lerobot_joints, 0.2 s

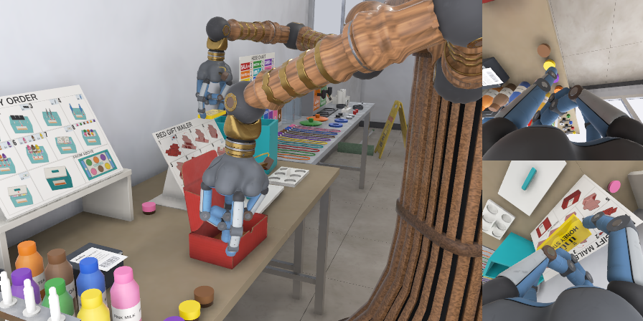R joints 81 98 -82 120 95 -92 74, 557 -461 1089, 8 -7 -99, 82 -57 11, 0, tips 0 35 115, 64 0 180, 0 -6 140, -66 0 180. L joints 59 108 -108 120 91 -61 56, 615 295 960, 12 0 -99, -99 5 -12, 0, tips 0 -35 115, 30 0 190, 0 8 139, -47 0 179. Torso joints 300. Base. Camera 744 1130 1377, -17 -94 -29, -98 18 0
{"right_j1.pos": 81.4, "right_j2.pos": 97.8, "right_j3.pos": -82.1, "right_j4.pos": 120.4, "right_j5.pos": 94.6, "right_j6.pos": -91.7, "right_j7.pos": 74.3, "right_grip.pos": 0, "right_thumb_x.pos": 0.0, "right_thumb_y.pos": 35.1, "right_thumb_z.pos": 114.7, "right_index_x.pos": 64.2, "right_index_y.pos": -0.1, "right_index_z.pos": 179.5, "right_middle_x.pos": 0.0, "right_middle_y.pos": -6.5, "right_middle_z.pos": 139.5, "right_ring_x.pos": -66.1, "right_ring_y.pos": 0.1, "right_ring_z.pos": 179.6, "left_j1.pos": 59.2, "left_j2.pos": 108.5, "left_j3.pos": -108.1, "left_j4.pos": 120.2, "left_j5.pos": 91.3, "left_j6.pos": -61.5, "left_j7.pos": 56.3, "left_grip.pos": 0, "left_thumb_x.pos": 0.0, "left_thumb_y.pos": -34.9, "left_thumb_z.pos": 114.5, "left_index_x.pos": 29.6, "left_index_y.pos": -0.2, "left_index_z.pos": 189.6, "left_middle_x.pos": -0.2, "left_middle_y.pos": 7.8, "left_middle_z.pos": 138.8, "left_ring_x.pos": -47.2, "left_ring_y.pos": 0.0, "left_ring_z.pos": 178.8, "t1.pos": 300.3, "forward.pos": 0.0, "left.pos": 0.0, "turn_left.pos": 0.0}

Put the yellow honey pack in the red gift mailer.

{"right_j1.pos": 77.1, "right_j2.pos": 98.2, "right_j3.pos": -82.0, "right_j4.pos": 123.5, "right_j5.pos": 95.3, "right_j6.pos": -91.4, "right_j7.pos": 82.3, "right_grip.pos": 0, "right_thumb_x.pos": 0.0, "right_thumb_y.pos": 33.9, "right_thumb_z.pos": 119.8, "right_index_x.pos": 59.2, "right_index_y.pos": -0.1, "right_index_z.pos": 179.4, "right_middle_x.pos": 0.0, "right_middle_y.pos": -10.2, "right_middle_z.pos": 132.9, "right_ring_x.pos": -60.9, "right_ring_y.pos": 0.1, "right_ring_z.pos": 179.0, "left_j1.pos": 59.2, "left_j2.pos": 108.4, "left_j3.pos": -108.1, "left_j4.pos": 120.3, "left_j5.pos": 91.2, "left_j6.pos": -61.4, "left_j7.pos": 56.3, "left_grip.pos": 0, "left_thumb_x.pos": 0.0, "left_thumb_y.pos": -34.4, "left_thumb_z.pos": 121.0, "left_index_x.pos": 36.9, "left_index_y.pos": -0.3, "left_index_z.pos": 190.8, "left_middle_x.pos": 0.0, "left_middle_y.pos": 14.1, "left_middle_z.pos": 129.0, "left_ring_x.pos": -48.1, "left_ring_y.pos": 0.0, "left_ring_z.pos": 179.5, "t1.pos": 301.1, "forward.pos": 0.1, "left.pos": -0.1, "turn_left.pos": 0.0}
